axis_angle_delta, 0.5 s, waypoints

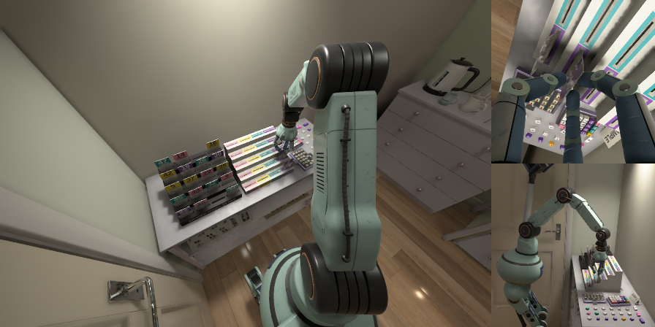R 437 -260 926, -6 0 -100, 100 0 -6, 17, tips 0 -18 146, 14 8 146, -14 8 146. Base. Head -29 52. Camera 38 174 1525, 54 -30 -79, -48 -88 0

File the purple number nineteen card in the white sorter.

position: 0.0 0.4 2.3; gripper: 2.0; thumb: 0.0 0.0 0.1; index: 0.1 0.1 0.0; middle: -0.2 0.1 0.1
base: 0.0 0.0 0.0
head: 0.1 0.0
